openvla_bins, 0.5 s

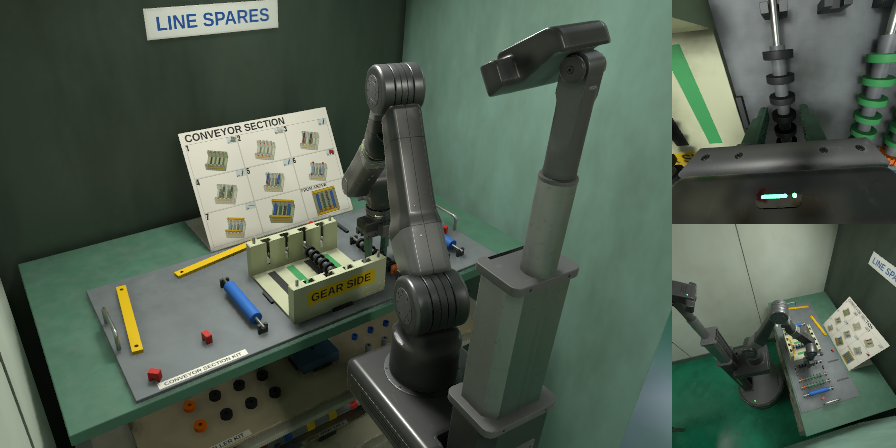R 112 83 1583, -1 87 49, 84 -26 48, 42. Base. Camera 873, 1 -87 -49

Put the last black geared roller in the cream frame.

128 127 127 127 128 128 0 128 128 128
